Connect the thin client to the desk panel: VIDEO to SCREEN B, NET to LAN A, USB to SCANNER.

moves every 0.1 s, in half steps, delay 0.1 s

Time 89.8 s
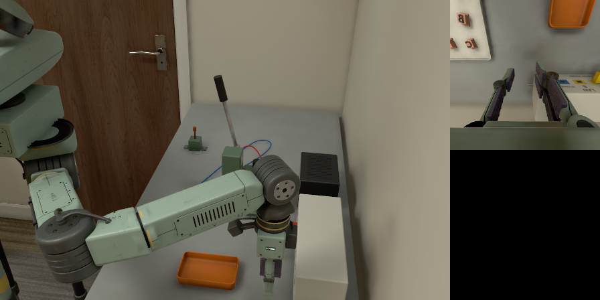C530 R525669416500600500516500599040e439623392

hold
hold
hold
hold
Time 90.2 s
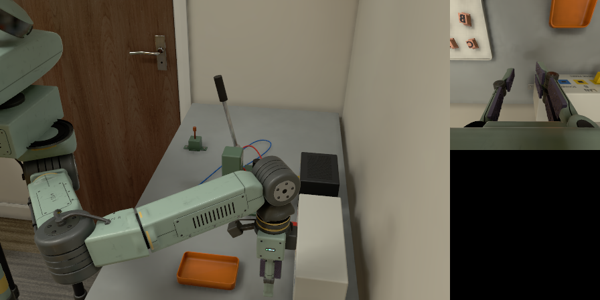C530 R525669416500600500516500599040e439623391

R496500509500502500500
R492500523502506499500
R480500554506516498500
R469500582508528498500
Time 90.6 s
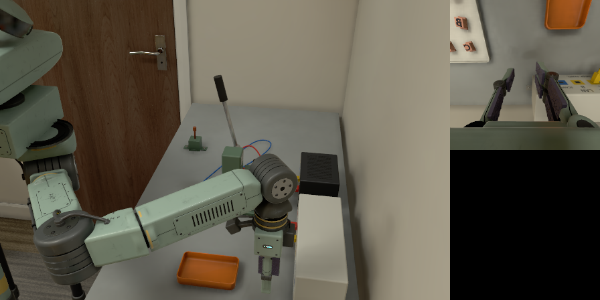C530 R524669419501600501520499598040e439623391

R461498605512542497500
R459498618513552496500
R457500620515560494500
R457500620516566489500
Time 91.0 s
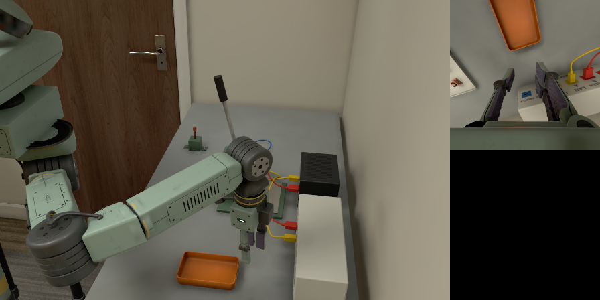C530 R515669442505600507550491586040e437623390

R455500619517570487500
R454498617517572485500
R454498615513574482500
R454500609512572482500
